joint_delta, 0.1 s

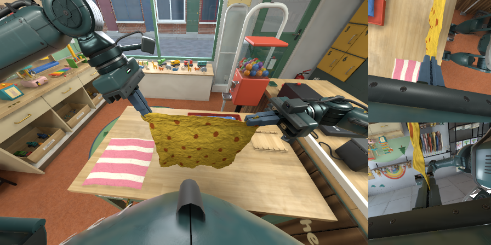R joints 80 79 -88 115 -6 61 83, 352 -163 1147, -13 99 -7, -99 -13 -4, 2. L joints 100 49 -73 117 115 -90 -20, 364 114 1158, -2 -34 -94, -100 5 0, 2. Torso joints 434. Base. Head 2 44. Camera 111 3 1366, 72 3 -69, 4 -100 0

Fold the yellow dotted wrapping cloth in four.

R495523501530499503497498 L503514510535512502523502 B500500500 E500500
